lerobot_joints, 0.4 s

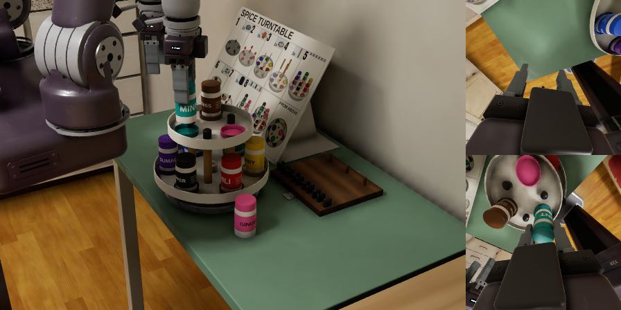R joints -25 18 2 136 0 23 73, 316 -72 241, 1 0 -100, -74 -67 0, 41. L joints 1 23 20 111 0 26 -43, 410 198 200, 1 0 -100, -67 -74 0, 60. Torso joints 787. Base. Camera -275 -1000 704, 53 69 -48, 79 -61 0
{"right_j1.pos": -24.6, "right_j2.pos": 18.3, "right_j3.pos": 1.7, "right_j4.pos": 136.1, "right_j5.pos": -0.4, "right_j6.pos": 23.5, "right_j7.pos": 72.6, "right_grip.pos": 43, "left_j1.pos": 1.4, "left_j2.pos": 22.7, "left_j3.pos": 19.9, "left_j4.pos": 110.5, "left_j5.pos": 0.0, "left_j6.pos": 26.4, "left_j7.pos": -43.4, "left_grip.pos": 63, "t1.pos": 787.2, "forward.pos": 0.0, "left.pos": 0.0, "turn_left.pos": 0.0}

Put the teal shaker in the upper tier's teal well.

{"right_j1.pos": -24.7, "right_j2.pos": 19.3, "right_j3.pos": 2.3, "right_j4.pos": 135.6, "right_j5.pos": 0.1, "right_j6.pos": 22.1, "right_j7.pos": 72.3, "right_grip.pos": 37, "left_j1.pos": 1.4, "left_j2.pos": 22.7, "left_j3.pos": 19.9, "left_j4.pos": 110.5, "left_j5.pos": 0.1, "left_j6.pos": 26.4, "left_j7.pos": -43.5, "left_grip.pos": 63, "t1.pos": 787.2, "forward.pos": 0.1, "left.pos": 0.1, "turn_left.pos": 0.0}
